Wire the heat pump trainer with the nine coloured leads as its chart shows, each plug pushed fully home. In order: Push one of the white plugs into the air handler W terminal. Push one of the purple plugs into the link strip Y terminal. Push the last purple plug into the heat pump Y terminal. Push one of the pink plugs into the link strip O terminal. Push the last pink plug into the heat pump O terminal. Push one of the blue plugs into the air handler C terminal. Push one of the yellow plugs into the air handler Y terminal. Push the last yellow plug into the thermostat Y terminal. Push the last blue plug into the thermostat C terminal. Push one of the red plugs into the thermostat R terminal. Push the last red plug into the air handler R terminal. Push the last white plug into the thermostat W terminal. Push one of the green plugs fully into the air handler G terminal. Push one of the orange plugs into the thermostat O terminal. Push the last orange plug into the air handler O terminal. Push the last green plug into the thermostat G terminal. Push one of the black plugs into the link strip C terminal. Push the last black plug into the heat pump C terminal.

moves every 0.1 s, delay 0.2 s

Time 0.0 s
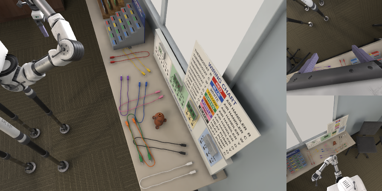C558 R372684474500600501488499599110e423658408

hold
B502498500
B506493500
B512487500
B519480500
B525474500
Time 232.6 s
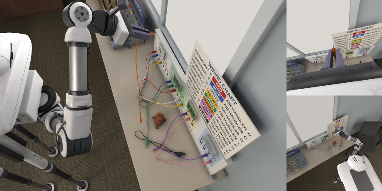C558 R508613380581552528532500405011e451648303

hold
hold
hold
hold
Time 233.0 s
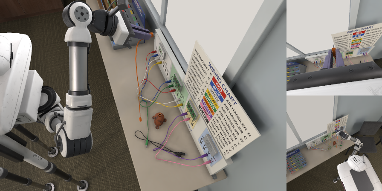C558 R508613380581552528532500405011e451648303

hold
hold
hold
hold
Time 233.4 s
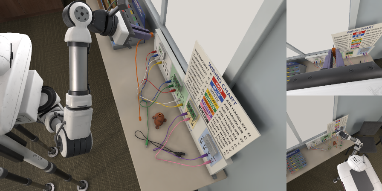C558 R508613380581552528532500405011e451648303

hold
hold
hold
hold
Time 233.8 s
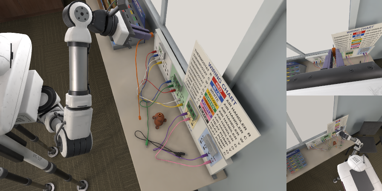C558 R508613380581552528532500405011e451648303

hold
hold
hold
hold
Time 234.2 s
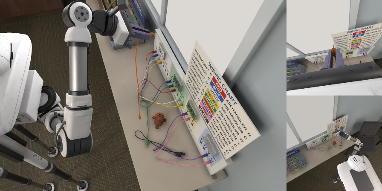C558 R508613380581552528532500405011e451648303

hold
hold
hold
hold
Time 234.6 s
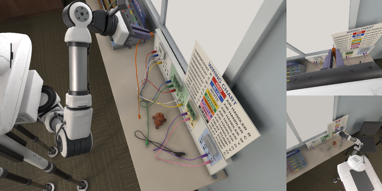C558 R508613380581552528532500405011e451648303

hold
hold
hold
hold
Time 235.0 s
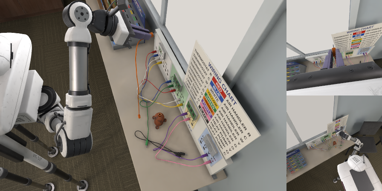C558 R508613380581552528532500405011e451648303

hold
hold
hold
hold
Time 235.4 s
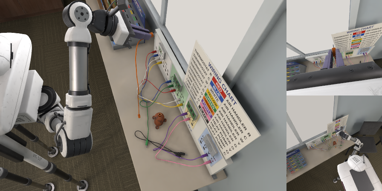C558 R508613380581552528532500405011e451648303

hold
hold
hold
hold
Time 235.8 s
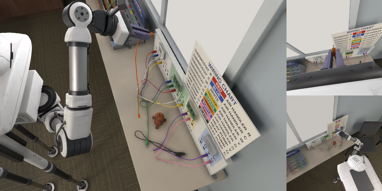C558 R508613380581552528532500405011e451648303

hold
hold
hold
hold
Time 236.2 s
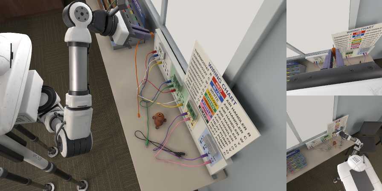C558 R508613380581552528532500405011e451648303

hold
hold
hold
hold
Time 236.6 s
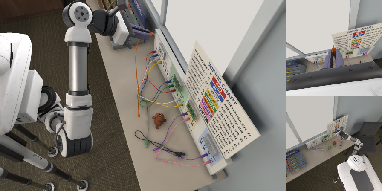C558 R508613380581552528532500405011e451648303

hold
R501507498
R501515496499500501500
R501520497
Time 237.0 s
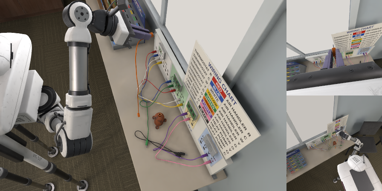C558 R508613380581552528532500405011e451648303

R499524501
R496532509500500502500
R493540517e508513497
R490542526499500503500e510509502
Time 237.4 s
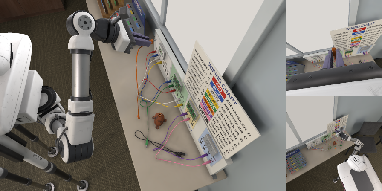C558 R508621379581552527532500405011e452652299

R488541533499500504500e510502509
R487540536498500504500e511497514
R489541535498500504500
R491543533499500504500e515501517
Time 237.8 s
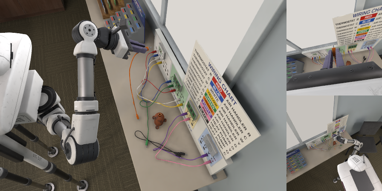C558 R504639390579556527532500405011e455656300

R493545532499500505500e526513522
R495546531499499505500e527515524
R497547530499499505500e521511522
R499546529498500504500
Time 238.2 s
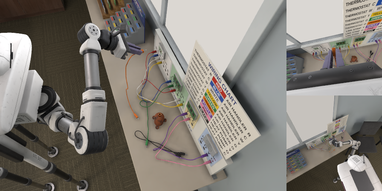C558 R500657405575561525532500405011e463657308

R501546529498500504500
R504547529499500504500
R507547528499500504500
R509546527
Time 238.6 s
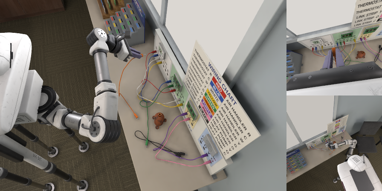C558 R500678418571567523532499405011e471660318

R512546526500499501500
R516546524
R519546523
R521546520
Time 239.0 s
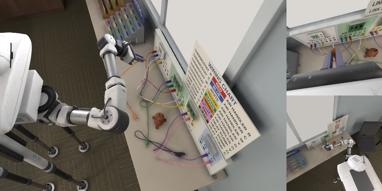C558 R504699430568569523532499405011e478665329

R523545518
R525545515501500500500
R526545514e508522513
R526543511e506519512
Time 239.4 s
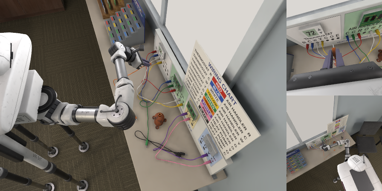C558 R513719440568570523532499405011e483675337

R525538509500500500500e505519510
R521529507
R517520505
R512511503
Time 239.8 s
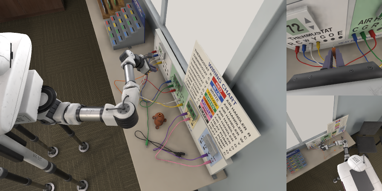C558 R524738445568570523532500405011e486684343

R508504502
R504500501
hold
hold
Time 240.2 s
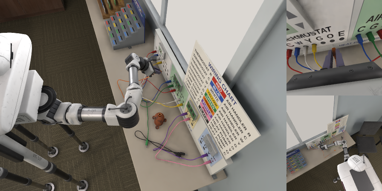C558 R529744447568570523532500405011e487688345

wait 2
R502500501500501500500
R505500502
R506500503500501500500
R507500503
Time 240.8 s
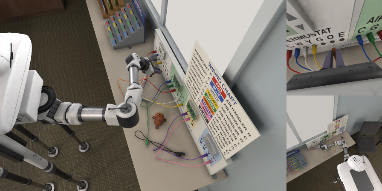C558 R530744447568570523532500405011e487688345

R509500503
R509500503
R511500503
R512500503
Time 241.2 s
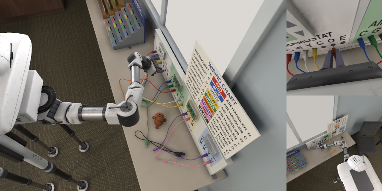C558 R532744448568570522531500405011e487689347

R511500503
R510501503
hold
hold
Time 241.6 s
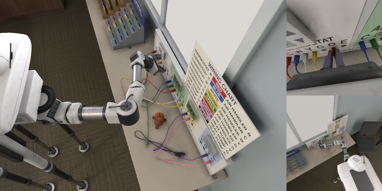C558 R535744449567571522531500405011e487689348

R504501501501500498517
R502501500
hold
R502501500
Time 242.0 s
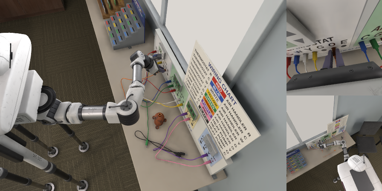C558 R535744449567571521531500405011e487689348

R500500500
hold
hold
hold
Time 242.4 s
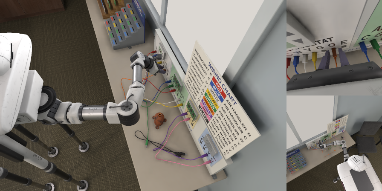C558 R536744449568570522531500405028e487689348

R497494499500500500504
R494487497500501500500
R488480492500503500500
R483478486500506500500
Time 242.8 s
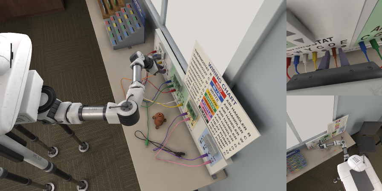C558 R535743449568570522531500405028e487689347

R480483479500510500500e497485493
R481492473500514500500e497488495
R482498470500518500500
R483502470500519501500
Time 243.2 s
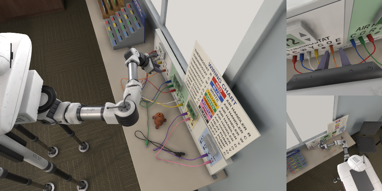C558 R529735444570569518524500403032e486683344

R483503469499519501500
R483504469499519500500
R484505469499519500500e499494501
R483506468500519501500e497486501
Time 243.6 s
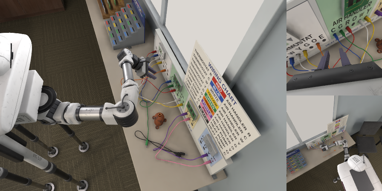C558 R521735430571570497495500400032e486681343

R483505468500520500500e496482501
R483505468499520500500e496483502
R483506469500519501500e496488500
R483505469500519501500e496489498
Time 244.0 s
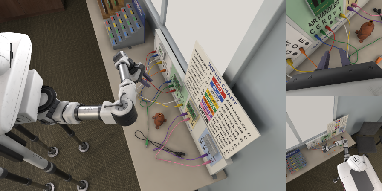C558 R513737416568570477468501405032e484676342

R483505469500519501500e495486498
R482505469500519500500
R483505469499519500500e498497494
R483506470499519501500e496490495
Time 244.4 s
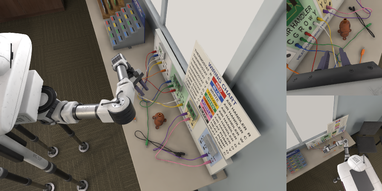C558 R506739403558571459442501418032e482670341

R482506470500519501500e495490494
R482507470500519500500e498500488
R483512470500519500500e499504488
R484519472500517501500e497497493
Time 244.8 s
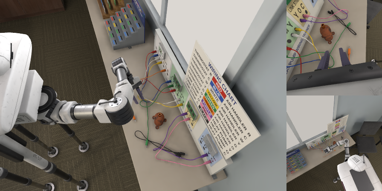C558 R498741389544570444422500438032e481667338

R488525479500513501500e500501498
R492529486500509500500
R496529493500505500500
R498525498
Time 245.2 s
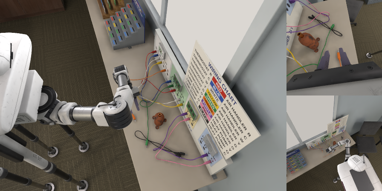C558 R491749378529571435409500459032e480668335

R499515501
R500506501
hold
hold
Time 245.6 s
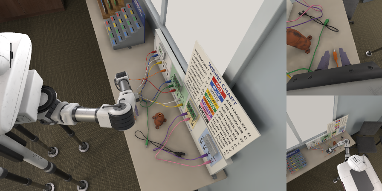C558 R490760376526570434407500463032e483674336

hold
R499505503
R499510505500499500500
R499509504
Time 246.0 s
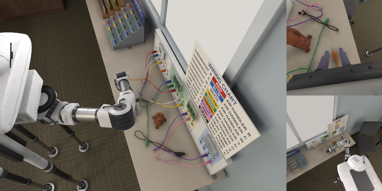C558 R490760376526571434407500463032e483675336

R500506502
hold
R500501500
hold
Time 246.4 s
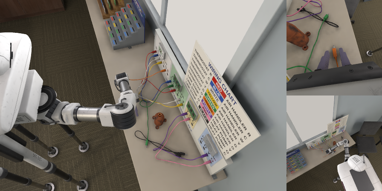C558 R490764377527570434407500462032e484677338

hold
R500500500500500500468
hold
hold
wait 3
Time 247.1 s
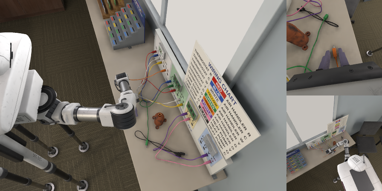C558 R490764377527570434407500462020e484677338

hold
hold
R500495500
R501488500500499500500
R505479502500496500500
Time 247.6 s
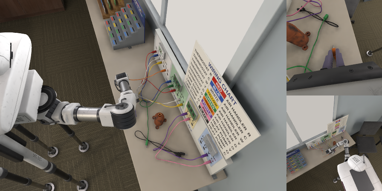C558 R490764377527570434407500462011e484677339

R509473504500492500500
R514471506500488500500
R518471507500485500500
R520471508499483500500
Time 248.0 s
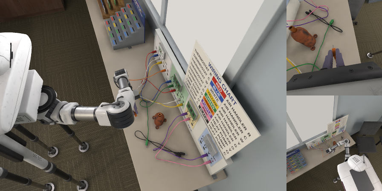C558 R493754379533571437411500454011e482671337

R521472509499482500500
R521475509500481500500e492494482
R521479509500481499500e494502479
R521486508500482499500e494500483
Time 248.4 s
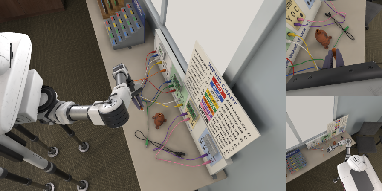C558 R502741382547570447426499433011e477661333

R520492509500482499500e496504484
R520497509500482499500e499513481
R521499509500481500500e499519479
R521499509500481500500e498520479
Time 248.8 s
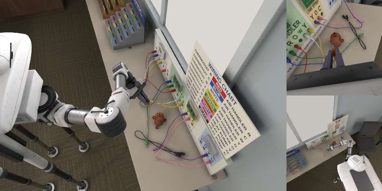C558 R511736386561570462447500415011e475662325

R520499509500482499500e496514480
R520499509500482499500e495514480
R520498510500482499500e495517478
R520499509501482500500e494515481
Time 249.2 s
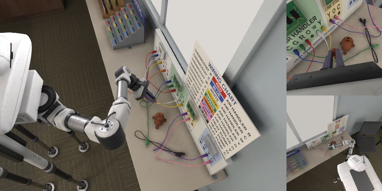C558 R520735390569569480473499404011e474669316

R520499509501482500500
R520499510501481500500
R519500509500481499500
R519501509500482499500
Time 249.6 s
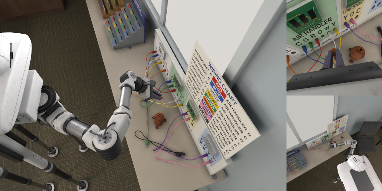C558 R529735394572569500500500400011e472675308

R519504509501483500500
R519513508501487500500
R518520507500491500500
R516520507500495500500
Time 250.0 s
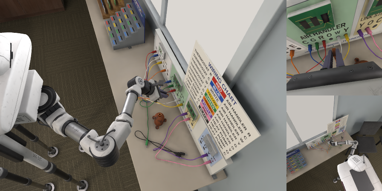C558 R537736398570569519526500403011e469678303

R513516505e506510505
R509509503e504504504
R505503502e502501502
R502501501e501500501
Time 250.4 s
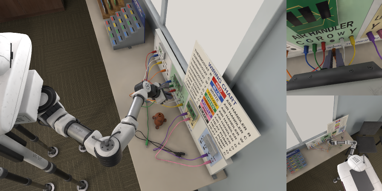C558 R543743401569569523532500405011e472684305

R501500500
hold
hold
R500500500
hold
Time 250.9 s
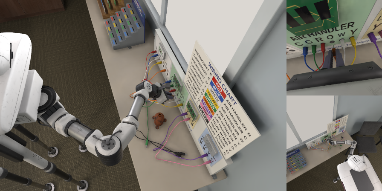C558 R545744401569569523532500405011e472684306

hold
R502500501
R504500503500501500500
R506500503
R507499503
R508499503
R510500504
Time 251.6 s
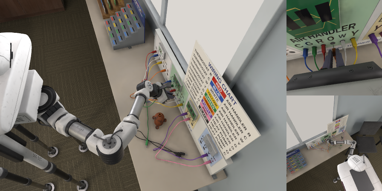C558 R546744402569569522531500405011e473684307

R512501504
R511501504
R511501503
R510502503
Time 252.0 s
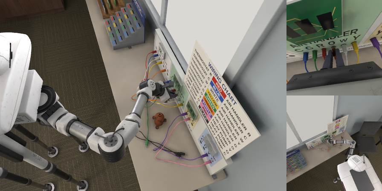C558 R549744403569569522531500405011e475685309

hold
hold
R504502501501500498517
R502502500
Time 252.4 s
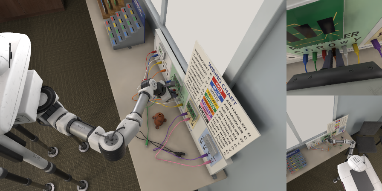C558 R551744403568570522531500405011e475685310

R501501500
hold
hold
hold
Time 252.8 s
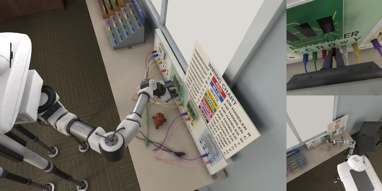C558 R551744403569569522531500405019e475685310

hold
hold
R497494499500500500504
R494487498500501500500e496488497
R491480494500504501500
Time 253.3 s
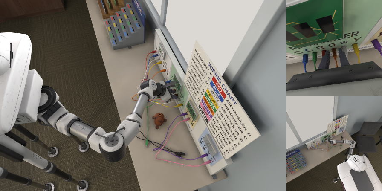C558 R551744404569568522531500405028e475686310

R489477489500508501500
R488482483500512501500
R487491479499516501500
R487497478499518501500
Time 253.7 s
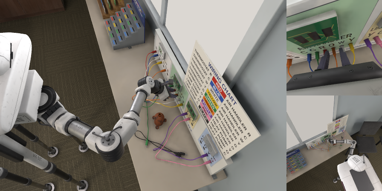C558 R547736401570569518525500403032e473680308

R487501478500518502500
R487502477500519502500
R487501477499519501500e500493503
R487501478499519501500e500492503
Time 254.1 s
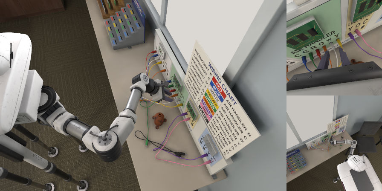C558 R541734391571570500500501400032e472677307

R486502478500519502500
R486502478500518502500
R487501477500518502500
R487501477500519501500
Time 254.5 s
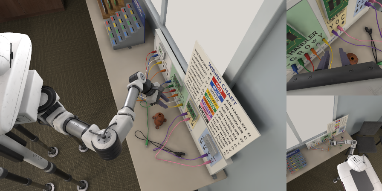C558 R536735381567572480471500404032e471674308

R486501477501519501500
R486502478501519501500
R486502477500519501500
R486503478500519502500
